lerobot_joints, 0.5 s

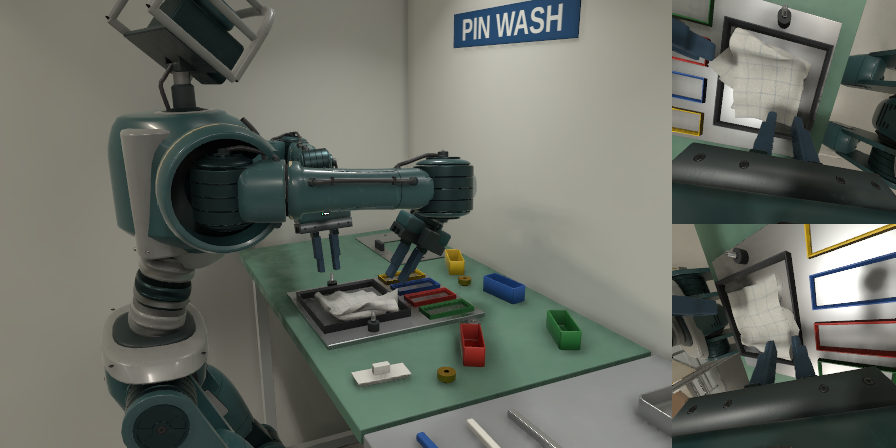R joints 88 16 -100 77 -61 90 -33, 410 -30 76, -50 9 -86, 86 5 -50, 22. L joints 80 34 -87 134 79 -81 10, 286 37 93, 1 -23 -97, -100 0 -1, 22. Torso joints 401. Base. Camera -64 -991 484, 33 91 -27, 94 -35 -4
{"right_j1.pos": 87.7, "right_j2.pos": 16.1, "right_j3.pos": -99.8, "right_j4.pos": 76.6, "right_j5.pos": -60.9, "right_j6.pos": 90.3, "right_j7.pos": -33.4, "right_grip.pos": 20, "left_j1.pos": 79.8, "left_j2.pos": 33.6, "left_j3.pos": -87.3, "left_j4.pos": 133.9, "left_j5.pos": 78.8, "left_j6.pos": -80.7, "left_j7.pos": 10.0, "left_grip.pos": 20, "t1.pos": 400.8, "forward.pos": 0.0, "left.pos": 0.0, "turn_left.pos": 0.0}

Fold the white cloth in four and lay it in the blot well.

{"right_j1.pos": 84.1, "right_j2.pos": 2.7, "right_j3.pos": -101.2, "right_j4.pos": 51.2, "right_j5.pos": -57.8, "right_j6.pos": 103.3, "right_j7.pos": -42.7, "right_grip.pos": 20, "left_j1.pos": 79.8, "left_j2.pos": 33.5, "left_j3.pos": -87.3, "left_j4.pos": 133.9, "left_j5.pos": 78.8, "left_j6.pos": -80.7, "left_j7.pos": 10.0, "left_grip.pos": 21, "t1.pos": 400.9, "forward.pos": -0.1, "left.pos": 0.0, "turn_left.pos": 0.0}
